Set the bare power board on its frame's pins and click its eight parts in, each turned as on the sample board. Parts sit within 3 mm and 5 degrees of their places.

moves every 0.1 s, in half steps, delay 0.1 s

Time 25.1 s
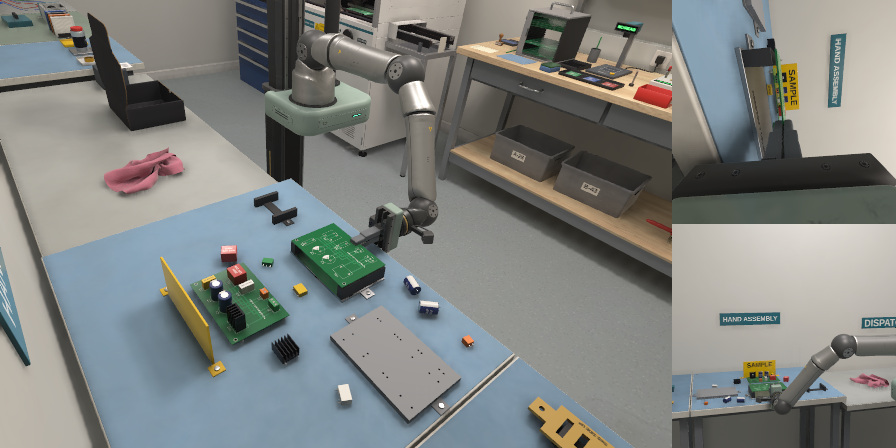C537 R520650433423500436500400500001e549583530

R500504500
hold
hold
R500504500502500500514
R500502500
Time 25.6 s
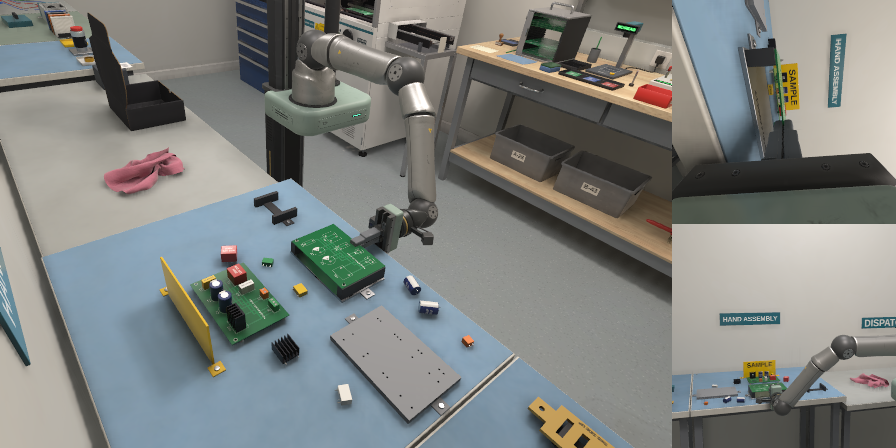C537 R520650433423499436501400500001e549584530

hold
hold
R504500502
R508500508
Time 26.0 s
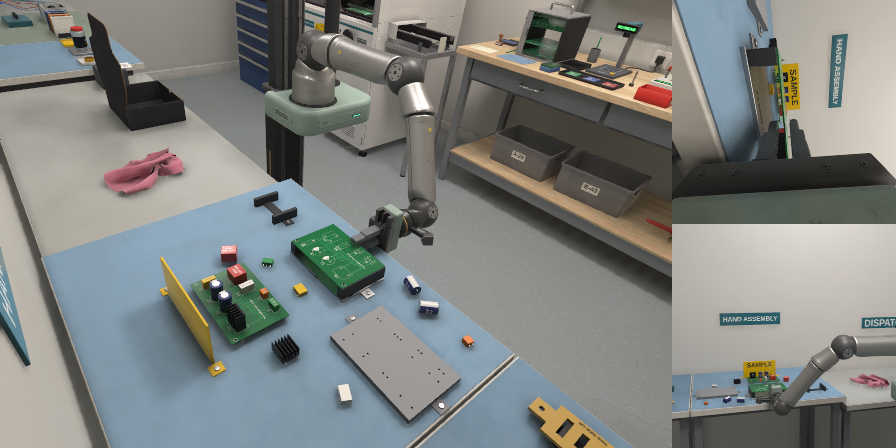C537 R520650433423500436501400499015e549584530

R517500513
R523500519
R521500517
hold
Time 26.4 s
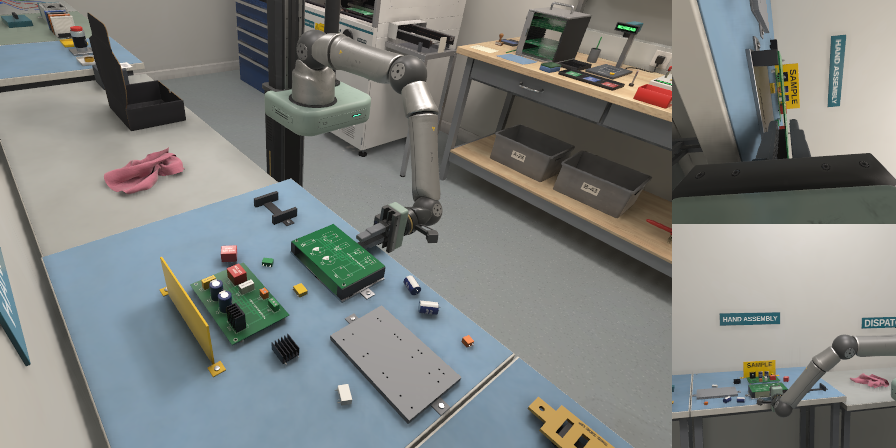C537 R523650436423500436501400499015e551584532

hold
hold
hold
R502486508498504494500
R499472516493508484500
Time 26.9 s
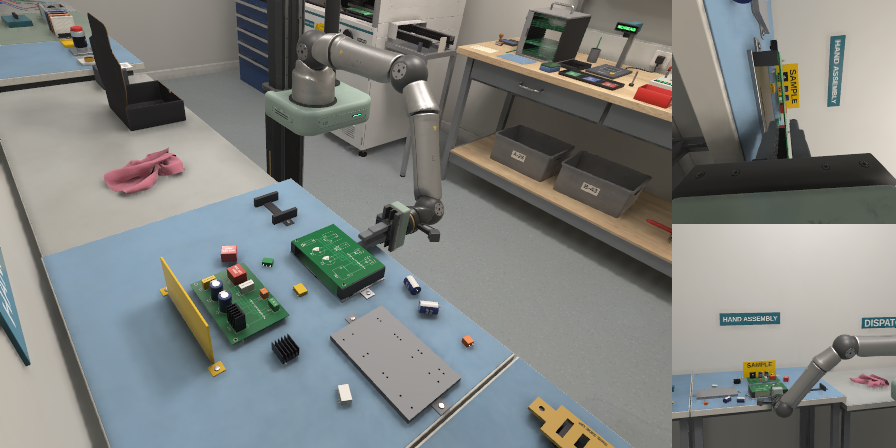C537 R525650437423500436501400499015e552584533

R473458515486518463500
R446454511477528441500
R438458509470534431500e443396483
R446468511468536434500
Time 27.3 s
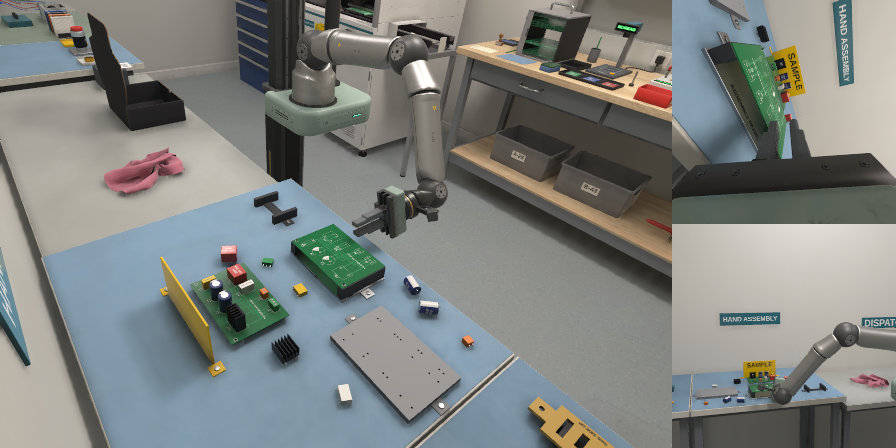C537 R521644439419511443480402508015e548568532

R454480510467538436500
R463488512465540438500
R470496510463540440500
R476502505463542440500
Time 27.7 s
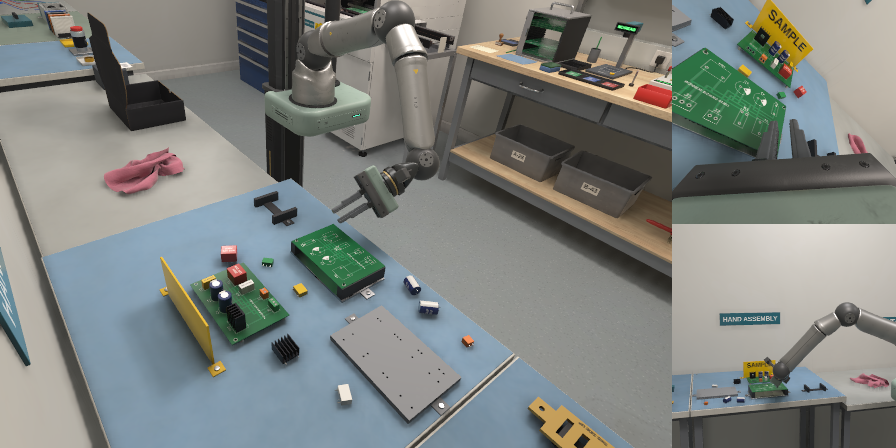C537 R508637442420545461441434546015e536551530

R480508503461544442500
R484512499461544446500
R490514499468538454500
R494512496474530463500
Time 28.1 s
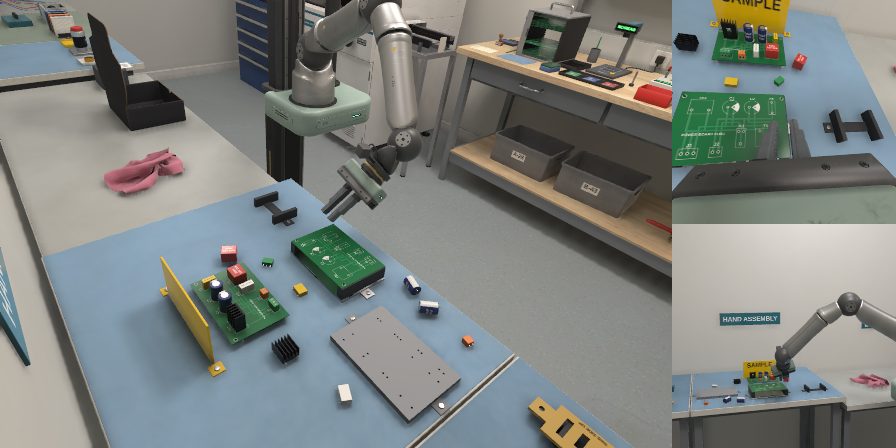C537 R504639443433567468442481579015e527542530

R498506498485518481500
R498502498496506494500
hold
R500500500
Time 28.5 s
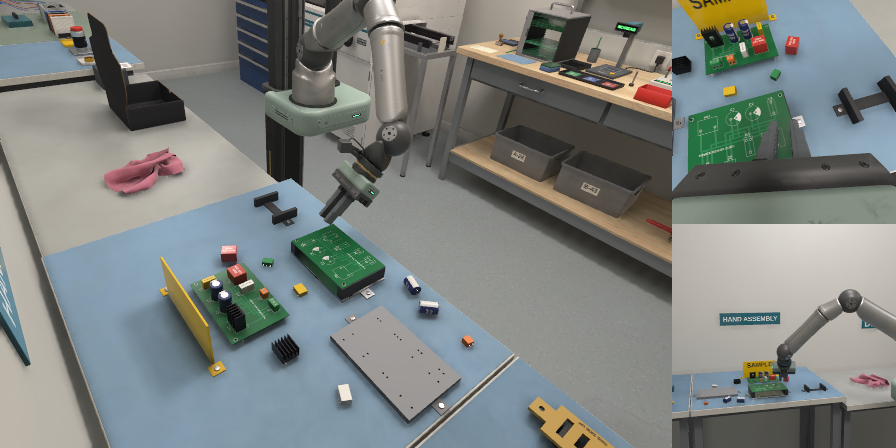C537 R503641442441574468453500588015e523539529

B501500500
B508500500
B521500500
B536500500
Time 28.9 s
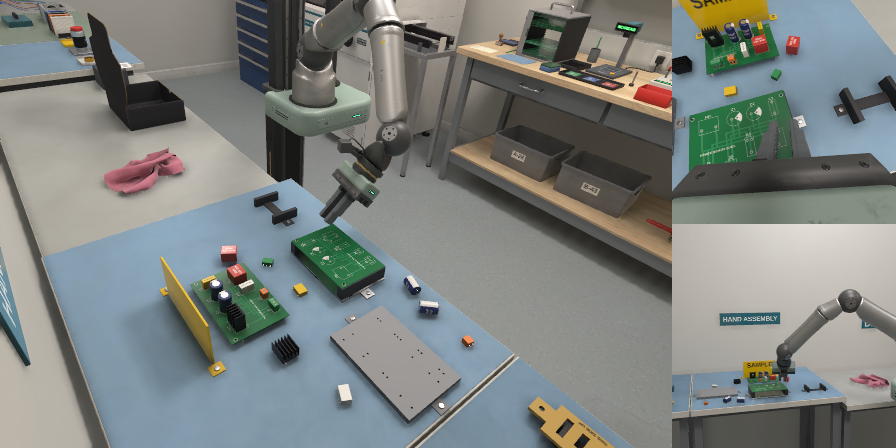C537 R503640442441574468453500588015e524539528

B548499499
B555499499
B558500499
B556500500
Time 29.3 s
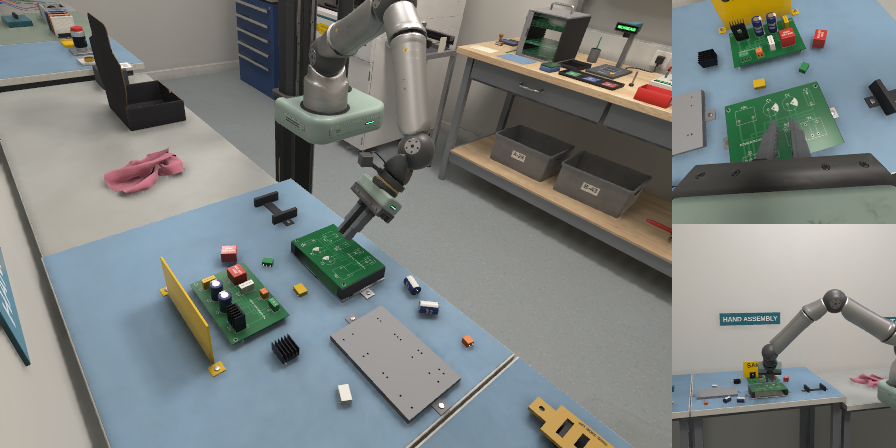C537 R515641426441574468453500588015e536539513

B548500500
B537499500
B524499500
B510500500
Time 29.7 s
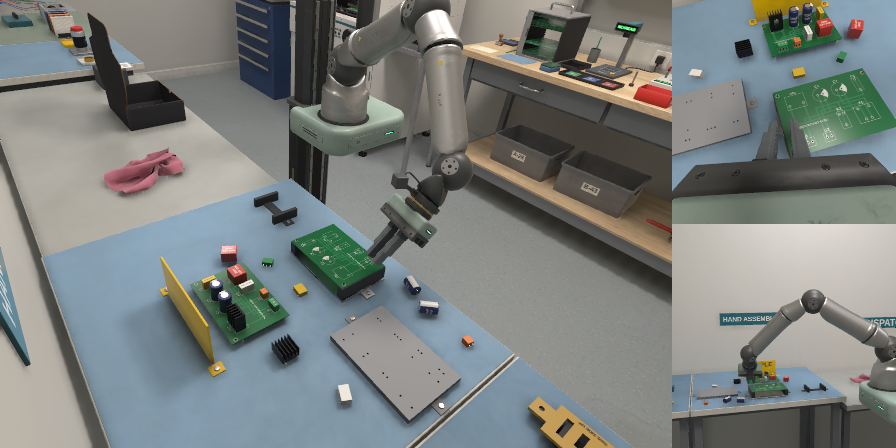C537 R529641410441574469453500588015e550539497

hold
hold
hold
hold
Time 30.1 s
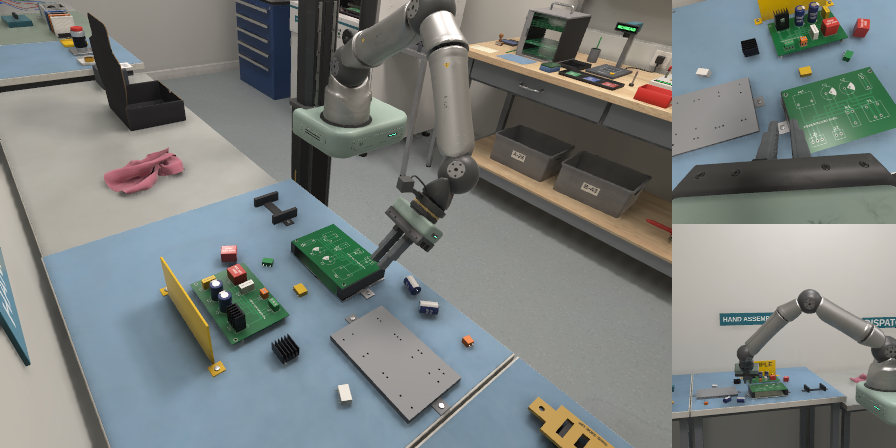C537 R531641408441574469453500588015e552539495

hold
R497500490483516483500
R495500478466532464500
R490498470457544454500
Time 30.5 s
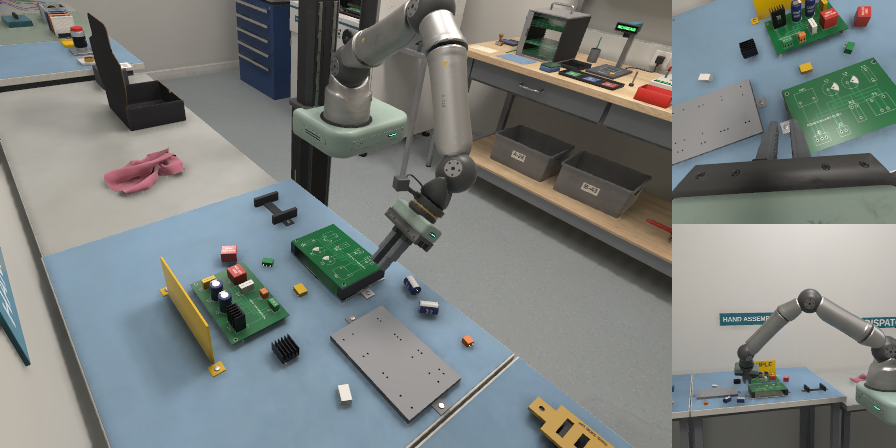C537 R531641406445577466461512591015e551539495

R492500466455550446500
R492502466459554442500
R490502466463556442500
R492502464465558442500
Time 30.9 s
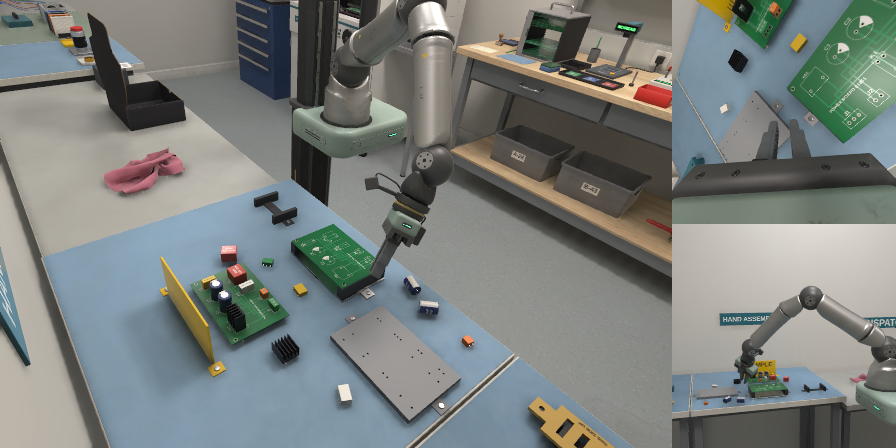C537 R529641400461583459503545589015e546536494

R492502464469558442519
R490502464473560439500
R490502466477562439500
R492502466481562439500
